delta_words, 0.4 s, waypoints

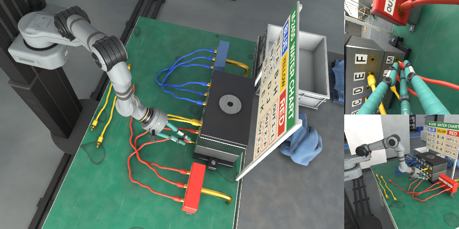R 112 1008 429, 79 58 -21, -51 41 -76, 21. Base. Camera 1081, 5 88 48, 100 -6 0

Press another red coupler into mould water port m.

R right 11 up 1 near 3 tipaway 0 close 9 B500500500
